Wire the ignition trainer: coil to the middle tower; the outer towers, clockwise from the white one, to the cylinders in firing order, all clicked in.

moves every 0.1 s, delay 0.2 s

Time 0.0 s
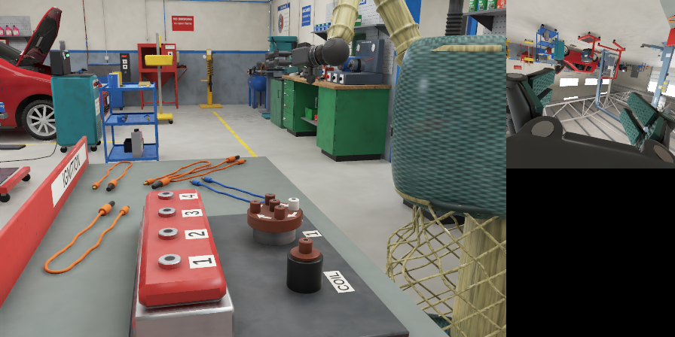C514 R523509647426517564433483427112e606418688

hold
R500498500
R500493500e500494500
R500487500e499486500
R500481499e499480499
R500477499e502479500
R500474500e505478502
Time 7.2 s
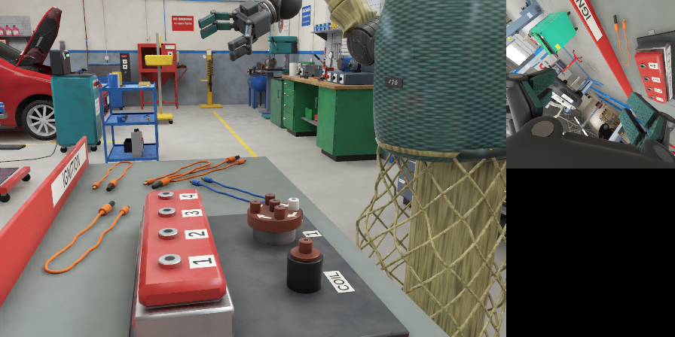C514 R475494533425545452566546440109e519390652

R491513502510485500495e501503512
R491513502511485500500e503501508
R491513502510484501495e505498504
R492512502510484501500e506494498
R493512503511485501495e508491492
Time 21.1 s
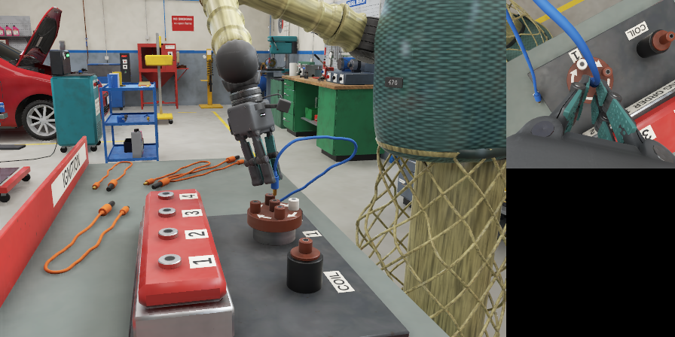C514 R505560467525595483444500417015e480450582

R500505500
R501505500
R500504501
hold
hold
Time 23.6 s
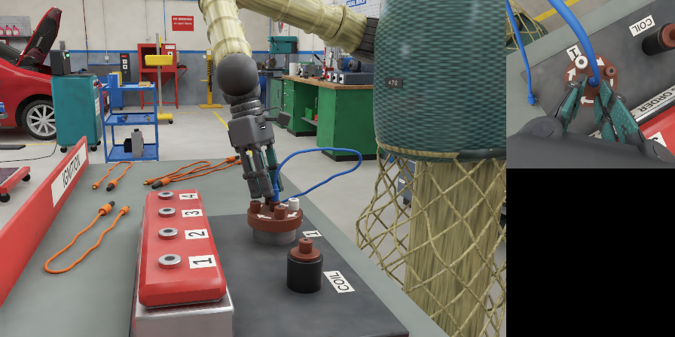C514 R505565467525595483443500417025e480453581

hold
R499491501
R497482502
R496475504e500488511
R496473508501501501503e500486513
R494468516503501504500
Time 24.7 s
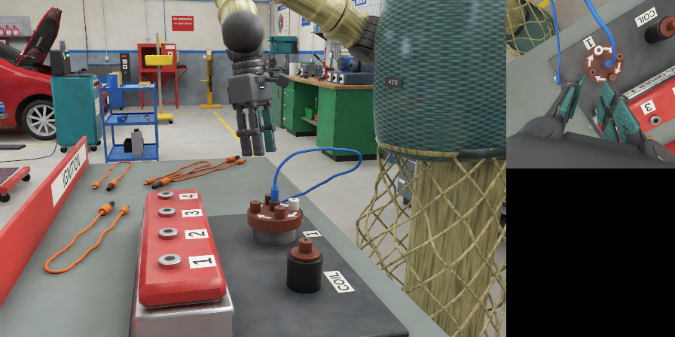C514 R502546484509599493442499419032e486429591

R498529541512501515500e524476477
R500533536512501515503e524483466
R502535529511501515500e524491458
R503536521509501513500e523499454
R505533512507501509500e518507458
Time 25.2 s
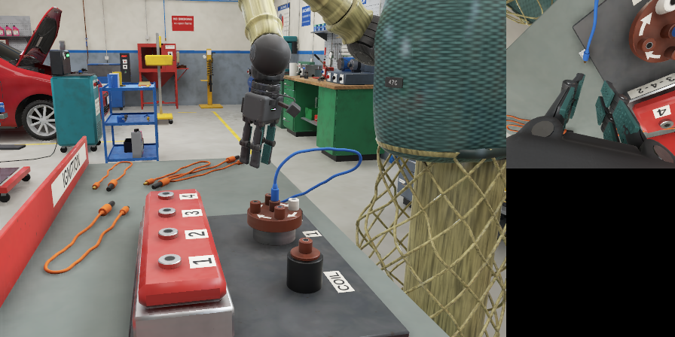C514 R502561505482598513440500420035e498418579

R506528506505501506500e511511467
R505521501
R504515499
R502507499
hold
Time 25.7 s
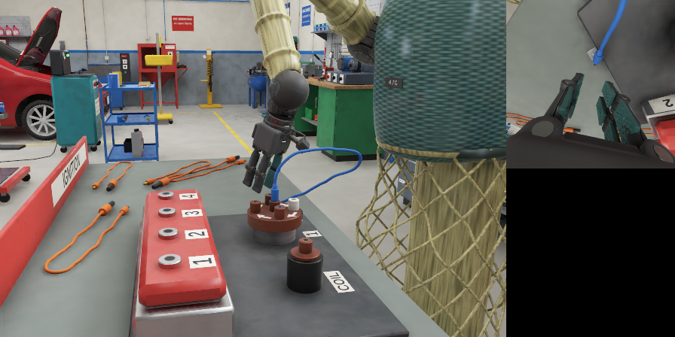C514 R504575508474594521439500421035e503423563

hold
hold
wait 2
R505509497501499501492
R510517494501498502500
R513522492501498503500
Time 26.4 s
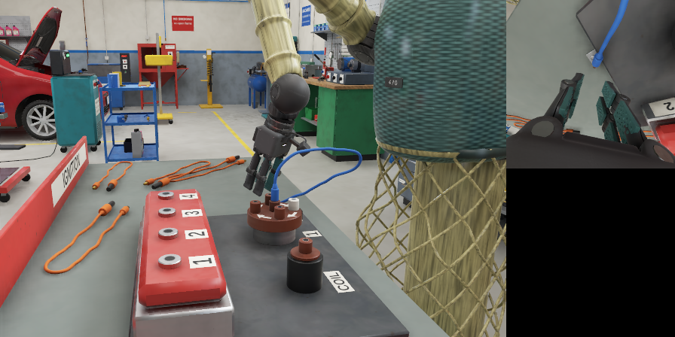C514 R505576507473594521439500421035e503424561

R512520492501499502500e508515476
R510516494501499501500e503514484
R507511496
R504506498
R504505499500500499473
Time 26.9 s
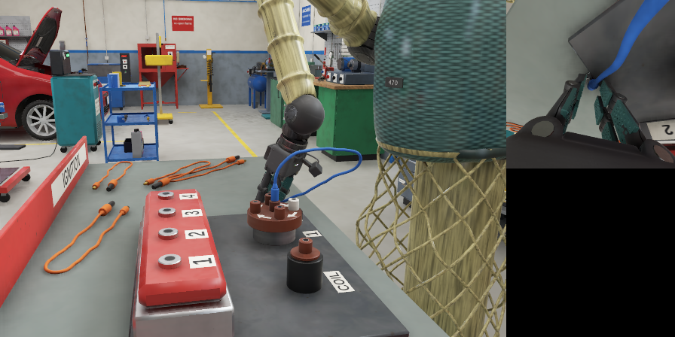C514 R510585504469593522441500419027e507430551

hold
hold
hold
hold
hold
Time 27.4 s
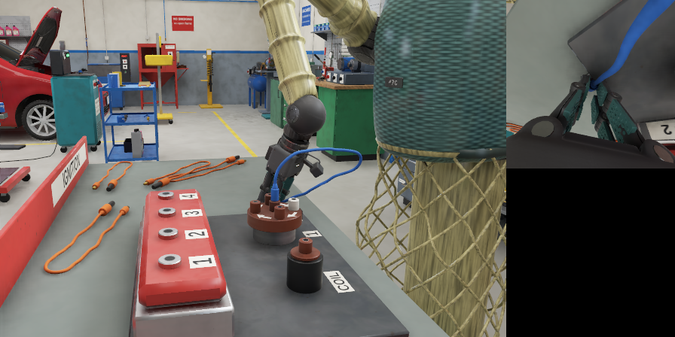C514 R510585504469593522441500419015e507430550

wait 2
R500495501
R497483501
R495468498499500499500e497479522
R495457495498500498500e495476529
R496452489497500495500e491477536
R497452483495500492500e487482540
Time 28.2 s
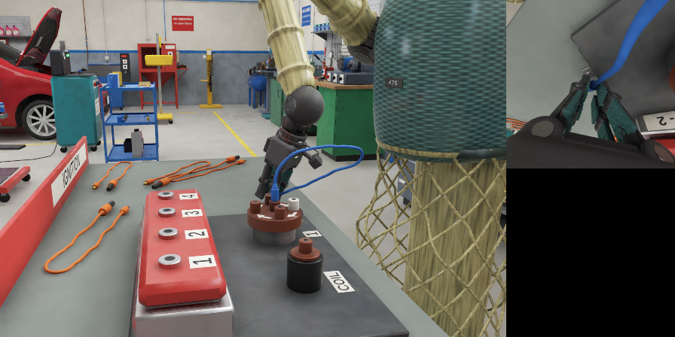C514 R509576503471593521441499419015e506422559

R498452479494500490500e485488540
R499453476493500489500e485493537
R500453473493500489500e485498533
R501455471493499489500e485502527
R502458469493499489500e487505520
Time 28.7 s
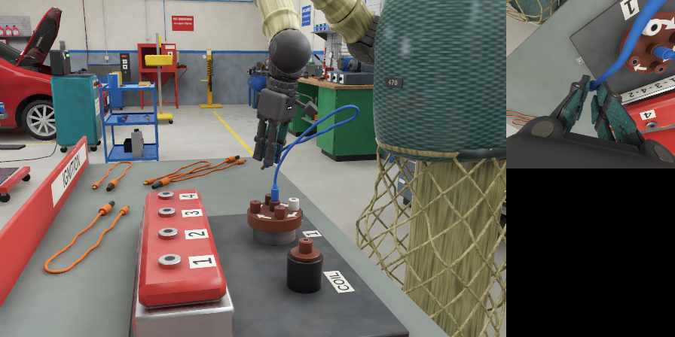C514 R508549493486598510441500419015e499416579

R503459466492500489500e488509514
R504463462492500489500e488514506
R505468457492499489500e489517497
R506478453492499489500e490522487
R507486448492500489500e491527480
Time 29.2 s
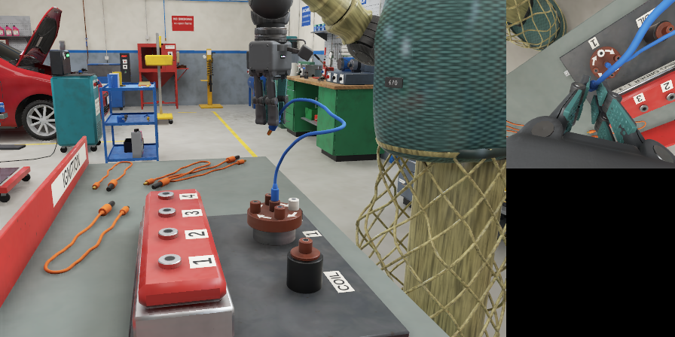C514 R509525472508600495442500418015e493421584

R508499447492500489500
R508510448492500489500
R507520450492500489500
R507527452491500489500e491550472
R507532454491500489500
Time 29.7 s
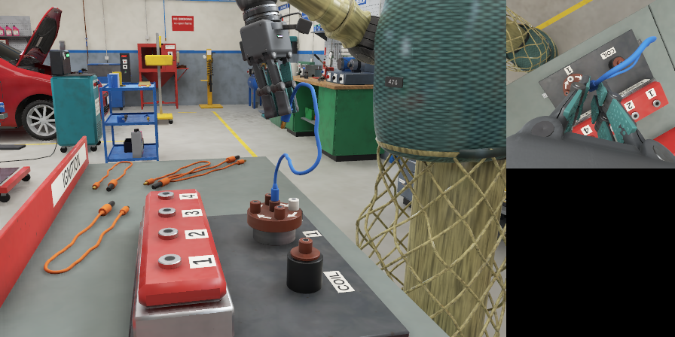C514 R511524447526595483443501418015e489439570

R507535457492500489500
R507535462493500491500
R507534468495500493500
R505531476496500496500
R504529484e503528487
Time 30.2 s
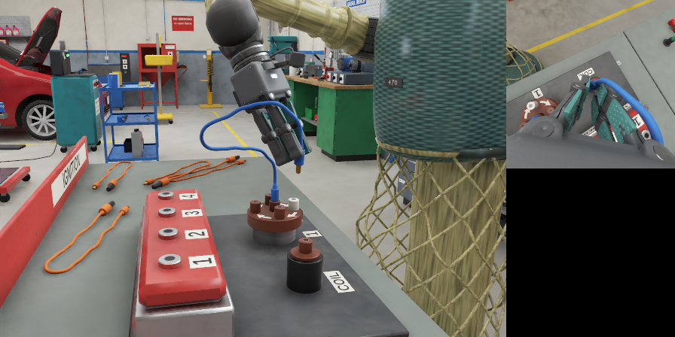C514 R514540424544585471444501417015e488466556

R503523493
R502516498
R501508500
hold
R500500500
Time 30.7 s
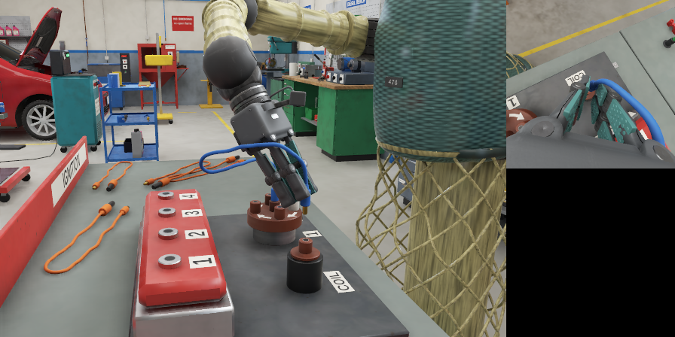C514 R515552418546583469444500417015e489474552

hold
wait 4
R500506500499500498500
R500512500497501495500
R499515500497501494500
R499515501497500494500
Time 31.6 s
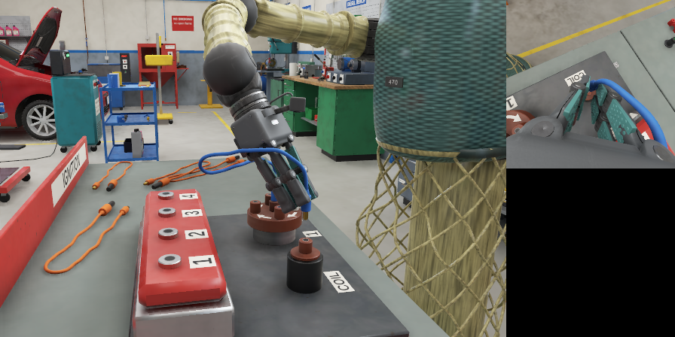C514 R515556418549581466443500418015e488478553

R500513500497500496500
R501512500
R501508500
R501506500
R500505500
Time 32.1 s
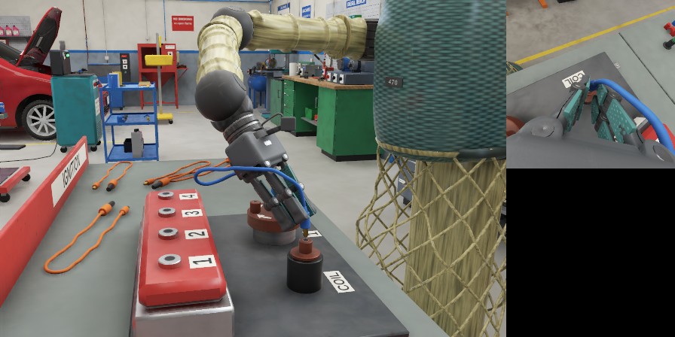C514 R515562418552577464443500418015e486486554

R500505500
R500504500
hold
hold
R501506500
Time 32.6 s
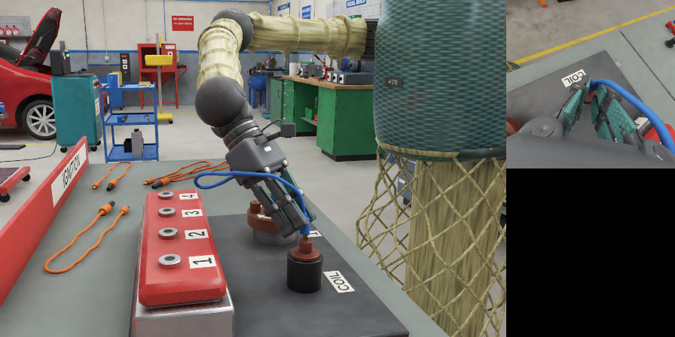C514 R515564418552577463443500418015e486487554

R500510500
R500513500
R500516500
R501517500
hold
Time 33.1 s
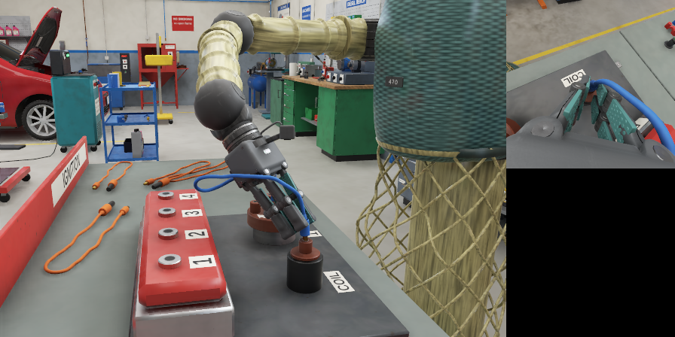C514 R514564418553576462443499418014e486488554

hold
R500508500
R500501500
R500499500
hold
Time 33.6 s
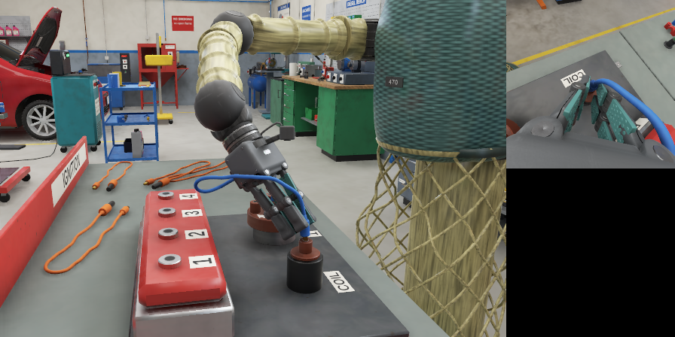C514 R515564418553577464443500418015e486487554

hold
R500503500e499508501
R500507500500498499500e499511500
R499507499500492499500
R499507498501485500500
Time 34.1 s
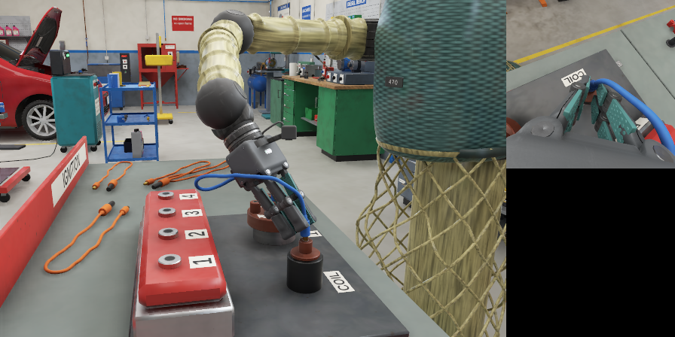C514 R515564418553577464444500417015e486489554

R499507496501482501500
R499507496500482501500
R499507496500482501500
R499507496500484501500
R500507498500496502500
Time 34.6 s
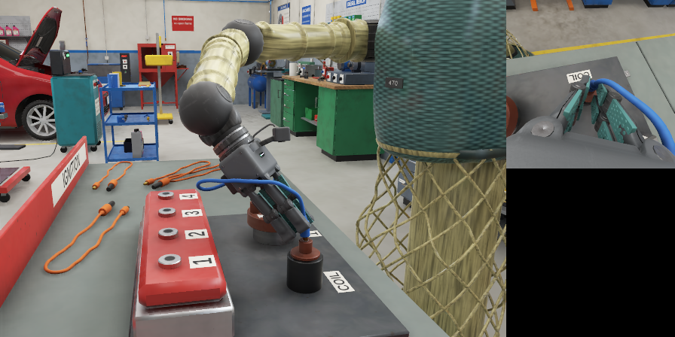C514 R514565416563576484475501403015e495495542

R500507501500511502500
R500507503500518501500e479495527
R500506503500518501500
R501506503501518501500
R501506504501517500500
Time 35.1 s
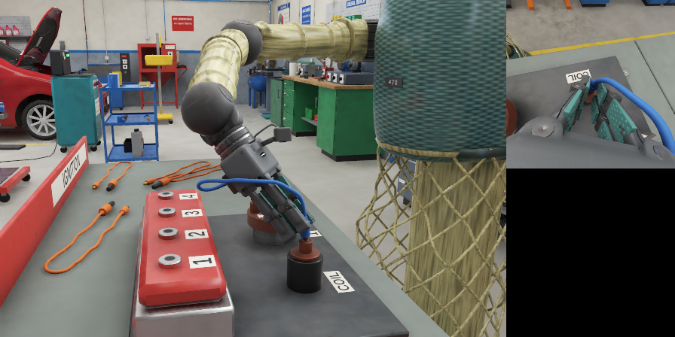C514 R514565417558576472458499409015e490493549

R500506503501511500500
hold
R500505501
hold
hold
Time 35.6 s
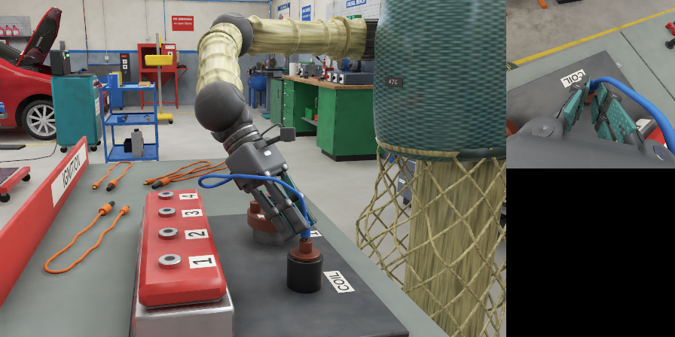C514 R515565418553576463443500418015e486489554

R500506501
R500507500
R500510500
R500513500
R500514500
hold
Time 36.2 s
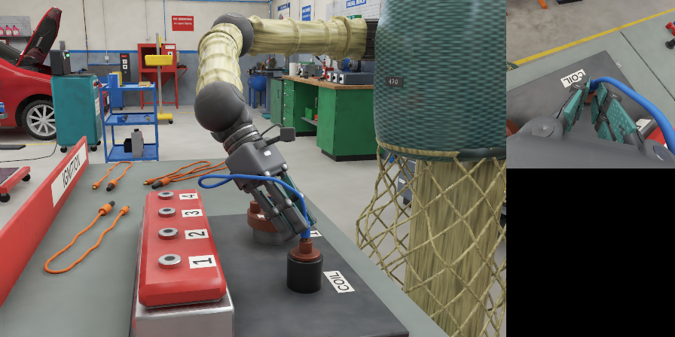C514 R515565418554576463443499418015e486490554

hold
R500515500
R500516500
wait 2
R500508500
R500501500
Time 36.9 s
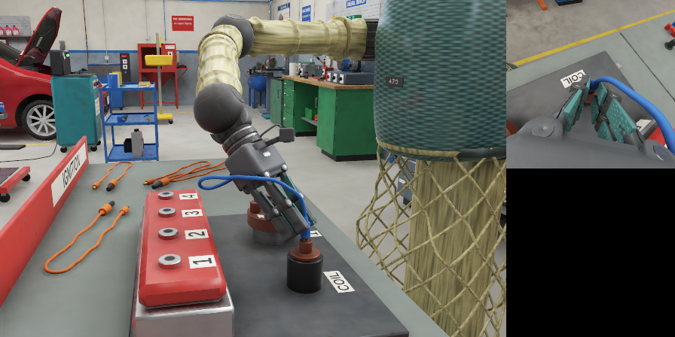C514 R515565418554575462443499418015e486491554

R500499500
hold
hold
R501503500501500501500
R501506499501500502500
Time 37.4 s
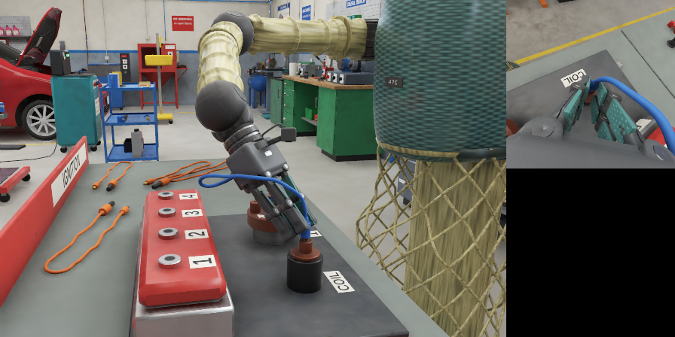C514 R515565418553577464443500418015e487488554

R502510499501500502500
R502513499502500502500
R502513499
R502512499
hold
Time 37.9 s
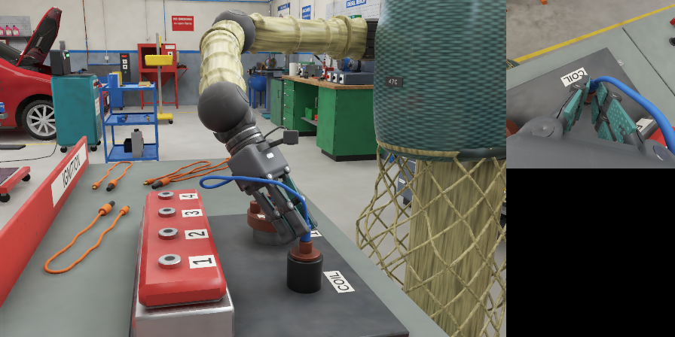C514 R515566418551578464443500418015e487488552

hold
R501505499501500500500
R500499500500500498500
R500498500
hold
hold
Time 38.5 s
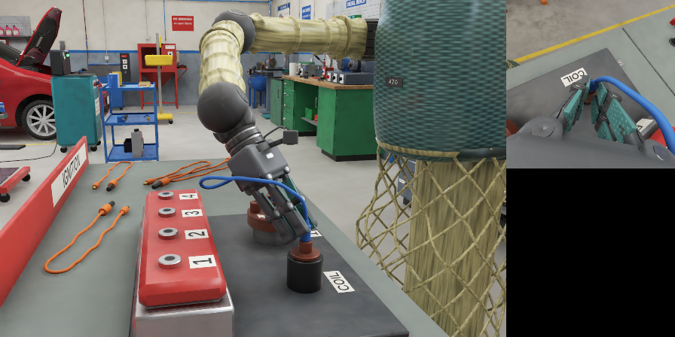C514 R515566418553577465444501417015e487488553

R501499500499501500511
hold
R500501500
R500501500500500499500
hold
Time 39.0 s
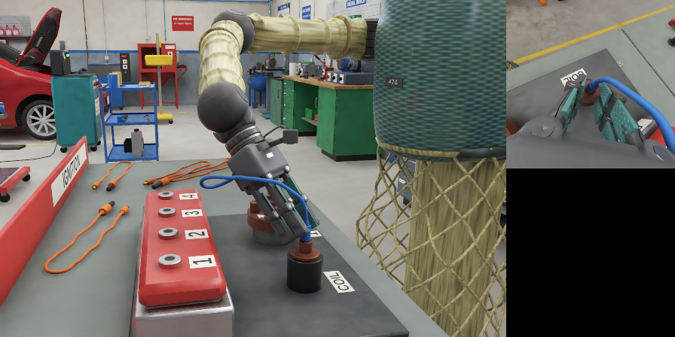C514 R515566418552577464443500418026e487488553

R500500500
hold
hold
R497493502e496499503
R493484505e495495508
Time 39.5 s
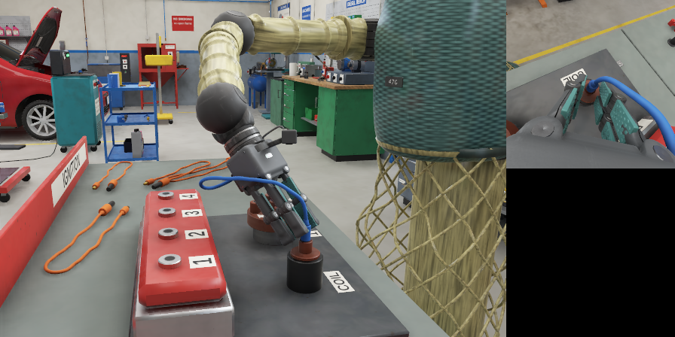C514 R515566418553577464443500418026e487488553

R490476507
R487471508
R483463510
R480458514500500500503
R475454516500500500500
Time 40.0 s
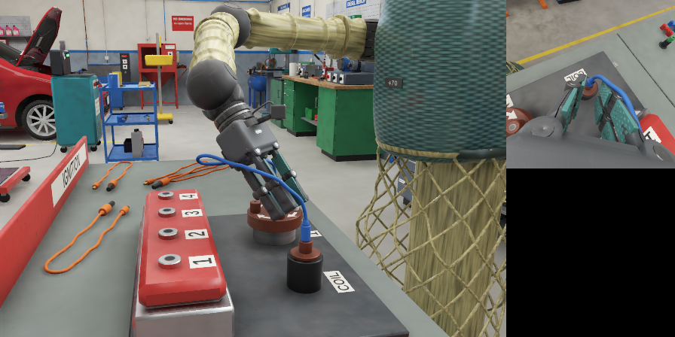C514 R509553422553577464443500418026e484481559

R471451518500500500505e491479522
R462442520499502501500e490473528
R451432524498505504507e491460530
R500496506499499500500 B500500500
hold
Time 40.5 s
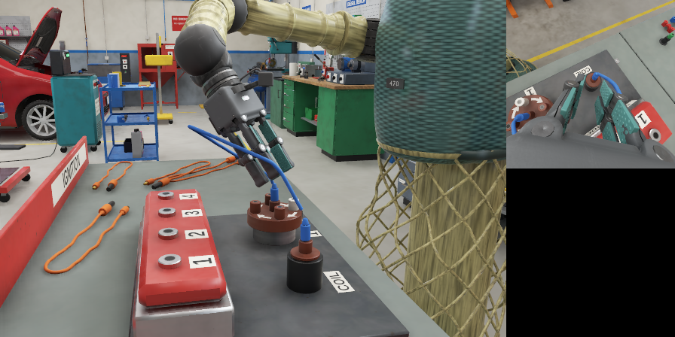C514 R507545427551580470443505418032e483474563

hold
hold
R491489501496500499493
R493490501
R494490501
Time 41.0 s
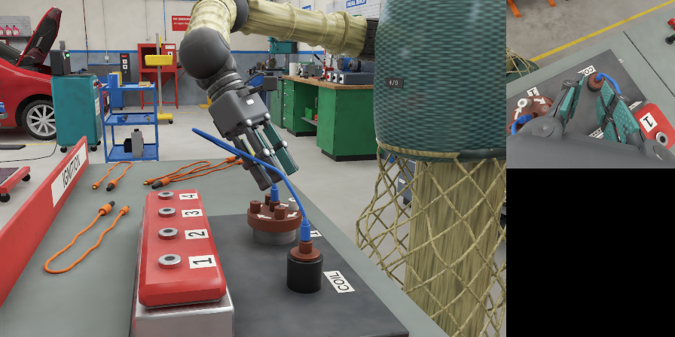C514 R507546428552581471444506417028e483474562

R493491501
R493492501
R494493501
R495493502
R496493501
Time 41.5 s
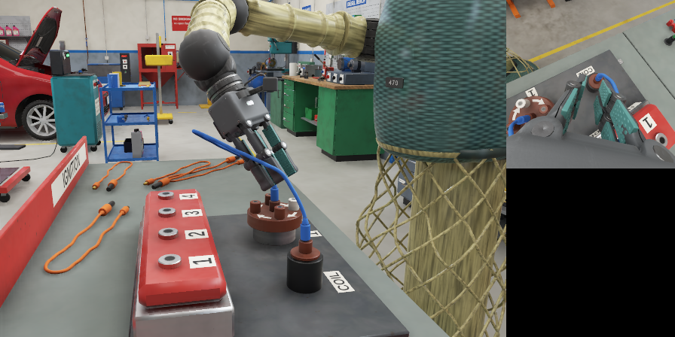C514 R507547428552580470444506417025e483474562

R496494501
R496495501
R496495501498501500509
R499494501498500499500
R503493501497498498500
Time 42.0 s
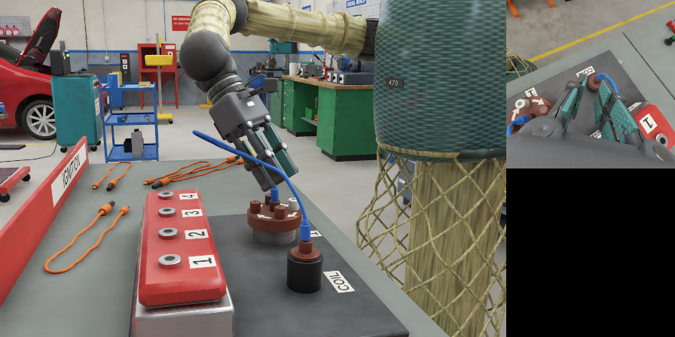C514 R508547428552580470444505418029e483474562

R506491502495496497500
R508490503494495495500
R511489505493494494500
R514490506493492493500e493521510
R516493505494492492500
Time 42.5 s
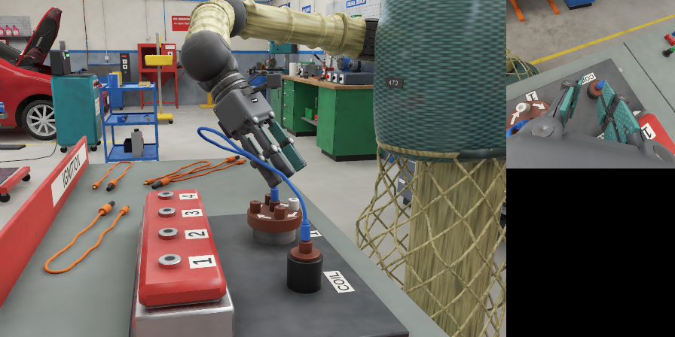C514 R512543429559575468451502413034e481477565

R514494504495492492500
R513494505496493493500
R511494505496494495500
R509495504497496496500
R508497501498497496500
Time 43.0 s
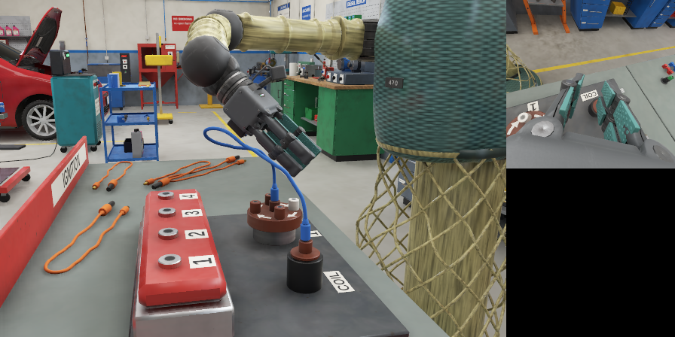C514 R519540432572563471464499407034e479487567

R506499500
R503500500
hold
hold
R500499501
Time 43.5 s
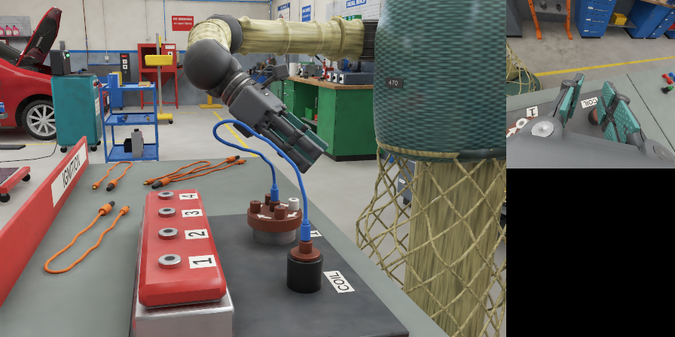C514 R521539433574561472466498406034e479489567

R501497503500501500500
R501493506500503500500
R499489508500506499500
R497487508500509499500
R496487509500511499500
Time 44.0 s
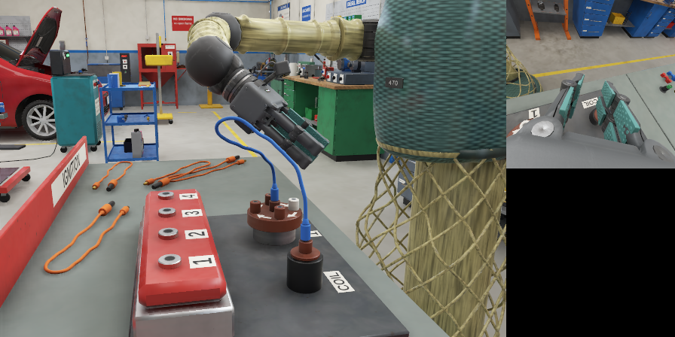C514 R521536435573560467460499409034e477486572

R494487510500511498500
R492489509500510498500
R492491508500508499500
R493493507500506500500
R496495507500503500500
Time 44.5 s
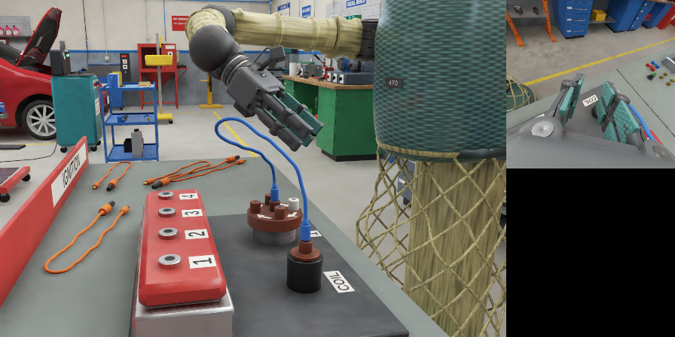C514 R518530440567559455445500417034e473480584

hold
hold
R500500500
hold
hold
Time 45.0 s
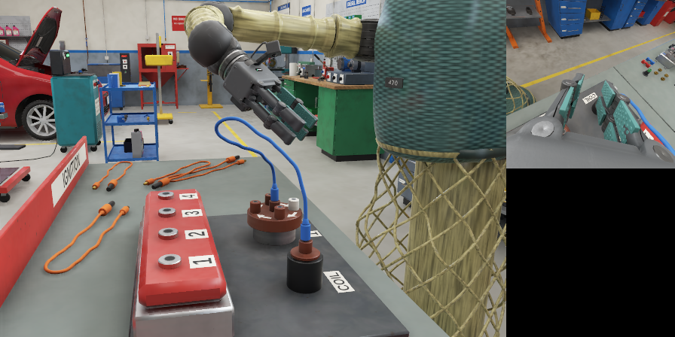C514 R517529442566559453442500418034e472479587

hold
R492496505e498501507
R483491511501501501500e496497515
R474485519503503503500
R469480523505505506500
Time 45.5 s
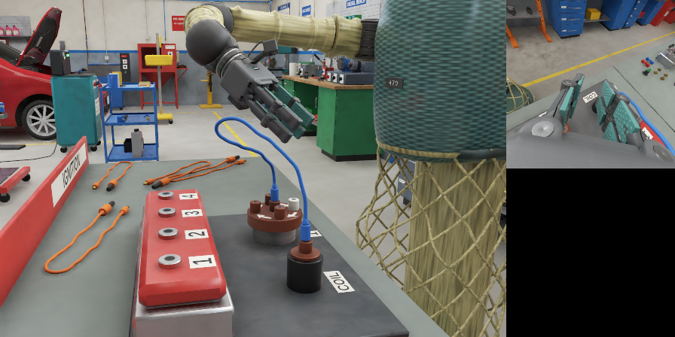C514 R513528444565560453442500419034e471478590

R467479524508507510500
R467478524510508513500
R469480524511509513500
R469481523512509513500e512453513
R468483523512509513500
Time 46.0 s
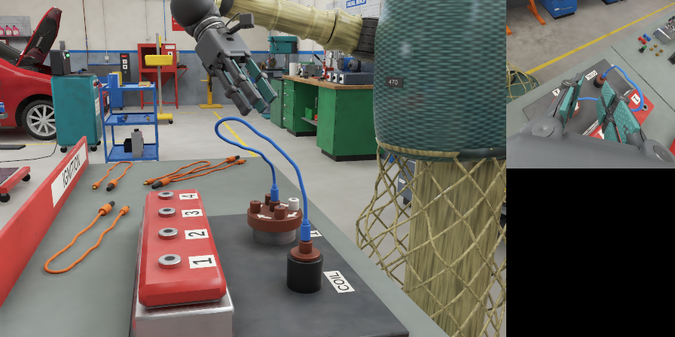C514 R496517457547576456431500427034e473455601

R468486523513509512500
R467490523513509511500
R468494523514509511500
R467498523514509511500e515471496
R468501522514509511500e513477493
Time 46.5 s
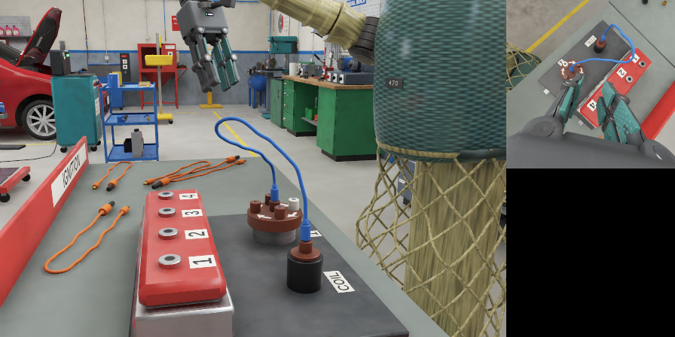C514 R479510471523592469420501440034e481435604

R468507522515510510500e512482489
R469511522515510509500
R470515520516509509500
R471518519516509509500
R474522517516509508500
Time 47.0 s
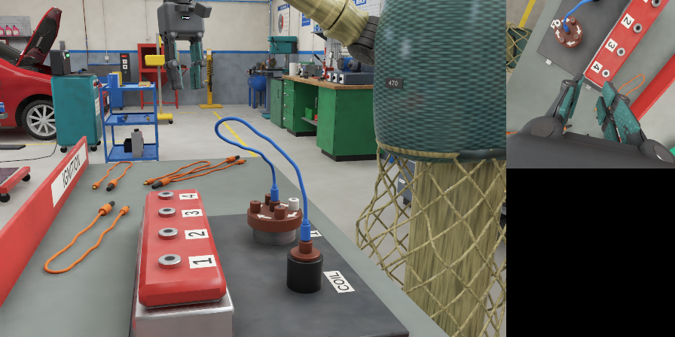C514 R462514483504600493410501456034e487425599

R475525516516509507500e506504471
R476528515516509507500e504510468
R477531514517509506500e504514466
R478531513517509505500e504518463
R479531513517509505500e504522463
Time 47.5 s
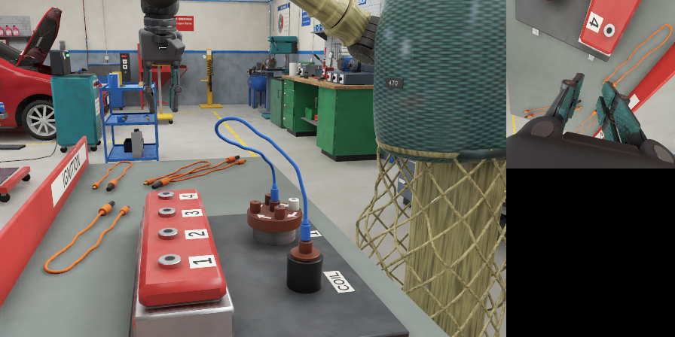C514 R447530493494596526404501474034e490428584

R479532513517509505500e503527463
R478533512517509504500e502533463
R478534512517509503500e501539464
R479535512517509503500e501545464
R479535511517509502500e501553464
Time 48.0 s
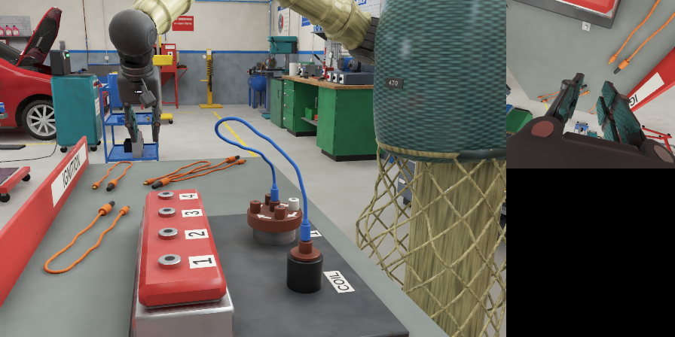C514 R435547501496584555400501491034e490444565

R480536510517509501500e503560466
R481538510515508501500e503564469
R483540510513506501500e504565475
R486536509509503501500e503555484
R491531506505501500500
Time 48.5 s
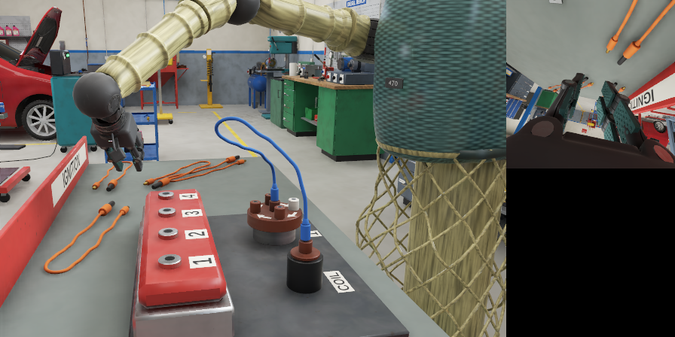C514 R424566507506566575400501507034e490475549

R496523503
R500517501
R501509500
hold
hold
